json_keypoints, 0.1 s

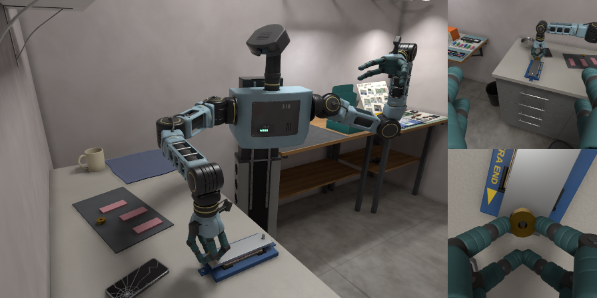R 583 -333 923, 0 0 -100, 77 64 0, 19, tips 19 -17 130, 19 18 130, -19 5 126, -19 -5 126. L 290 300 1330, 55 -78 -30, -81 -58 4, 112, tips 19 66 131, 19 -66 131, -19 -66 131, -19 66 131. Base. Camera 1184 -394 1440, -92 16 -35, 17 98 -1
{"right": {"points": [583.1, -333.5, 1042.7, 567.9, -346.0, 922.7, 598.1, -320.9, 922.7], "thumb": [18.8, -17.3, 129.9], "index": [18.6, 18.2, 130.1], "middle": [-18.6, 5.2, 126.0], "ring": [-18.6, -5.0, 125.9]}, "left": {"points": [224.7, 393.9, 1365.6, 236.7, 261.5, 1332.7, 343.8, 338.0, 1327.6], "thumb": [18.6, 66.1, 131.0], "index": [18.6, -66.2, 131.0], "middle": [-18.6, -66.2, 131.0], "ring": [-18.6, 66.2, 131.0]}, "base": [0.0, 0.0, 0.000]}

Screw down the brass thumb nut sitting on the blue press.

{"right": {"points": [579.8, -335.8, 1043.2, 568.8, -341.3, 923.2, 590.3, -330.3, 923.1], "thumb": [18.9, 4.7, 119.8], "index": [18.6, -14.8, 112.1], "middle": [-18.6, -13.8, 113.9], "ring": [-18.6, 14.0, 113.9]}, "left": {"points": [224.6, 394.2, 1365.5, 236.7, 261.9, 1332.6, 343.7, 338.4, 1327.7]}, "base": [0.0, 0.1, 0.000]}
